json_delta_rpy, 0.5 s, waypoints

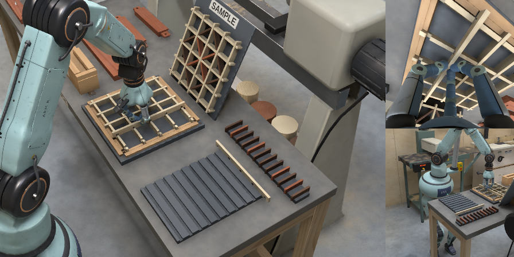R 382 206 54, 4 -2 -100, 2 100 -2, 2, tips 0 -11 146, 6 6 144, -4 6 143. Base. Camera -65 -781 1092, 38 59 -71, 84 -55 -1

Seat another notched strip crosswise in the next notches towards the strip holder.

{"arm": {"position": {"x": 0.0, "y": 0.1, "z": -12.6}, "grip": 0.16, "thumb": {"thumb_x": 0.0, "thumb_y": 25.5, "thumb_z": -17.4}, "index": {"index_x": -24.9, "index_y": -17.0, "index_z": -22.9}, "middle": {"middle_x": 24.4, "middle_y": -17.3, "middle_z": -21.9}}, "base": {"forward": 0.2, "left": 0.3, "turn_left": 0.0}}
